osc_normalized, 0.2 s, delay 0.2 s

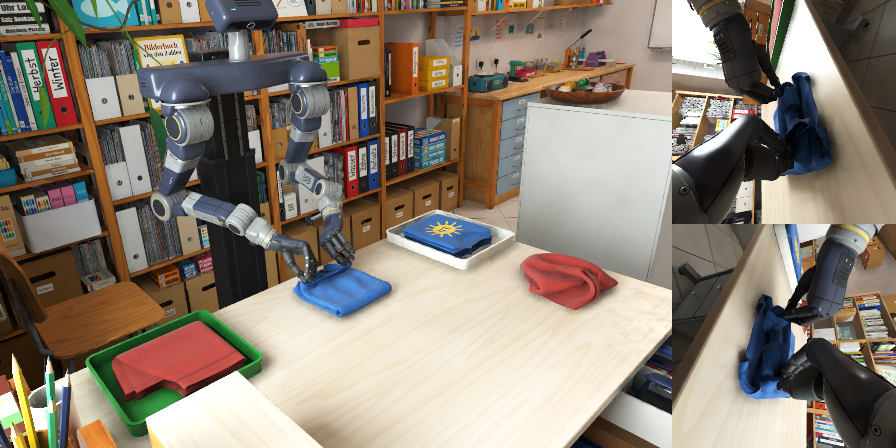R 400 -92 51, 63 -15 -76, 36 93 11, 0, tips 12 44 125, 17 55 125, 4 55 127, -13 47 122, -27 49 109. L 404 52 51, 64 12 -76, -31 94 -11, 0, tips 14 -38 125, 22 -50 126, 6 -50 127, -13 -47 122, -28 -49 109. Base. Camera 1386 -839 717, -69 61 -38, 68 74 -5

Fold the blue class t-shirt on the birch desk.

[-0.022, -0.002, -0.003, -0.001, -0.012, -0.014, 0.99, 0.000, 0.000, 0.000, 0.000, 0.000, 0.000, 0.000, 0.000, 0.000, 0.000, 0.000, 0.000, 0.000, 0.000, 0.000, -0.022, 0.003, -0.004, 0.017, -0.003, -0.001, 1.00, 0.000, 0.000, 0.000, 0.000, 0.000, 0.000, 0.000, 0.000, 0.000, 0.000, 0.000, 0.000, 0.000, 0.000, 0.000, 0.000, 0.000, 0.000]
